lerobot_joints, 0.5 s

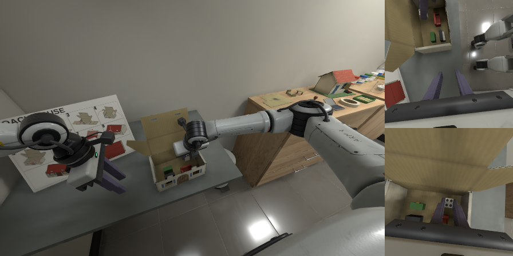R joints 80 38 -97 108 -125 72 74, 521 -142 45, 40 1 -91, 4 -100 0, 23. L joints 106 40 -112 108 -77 65 -24, 435 118 121, 1 -21 -98, -100 -5 0, 40. Torso joints 361. Base. Camera 150 -31 540, 72 -28 -64, -36 -93 0
{"right_j1.pos": 80.0, "right_j2.pos": 38.3, "right_j3.pos": -97.1, "right_j4.pos": 107.6, "right_j5.pos": -125.0, "right_j6.pos": 72.2, "right_j7.pos": 74.3, "right_grip.pos": 18, "left_j1.pos": 105.6, "left_j2.pos": 40.3, "left_j3.pos": -111.5, "left_j4.pos": 108.4, "left_j5.pos": -76.9, "left_j6.pos": 64.6, "left_j7.pos": -24.2, "left_grip.pos": 31, "t1.pos": 360.9, "forward.pos": 0.0, "left.pos": 0.0, "turn_left.pos": 0.0}

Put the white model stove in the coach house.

{"right_j1.pos": 78.5, "right_j2.pos": 37.7, "right_j3.pos": -99.0, "right_j4.pos": 106.1, "right_j5.pos": -127.4, "right_j6.pos": 69.6, "right_j7.pos": 75.2, "right_grip.pos": 27, "left_j1.pos": 105.6, "left_j2.pos": 40.3, "left_j3.pos": -111.5, "left_j4.pos": 108.3, "left_j5.pos": -76.8, "left_j6.pos": 64.7, "left_j7.pos": -24.3, "left_grip.pos": 31, "t1.pos": 360.4, "forward.pos": 0.0, "left.pos": 0.0, "turn_left.pos": 0.0}
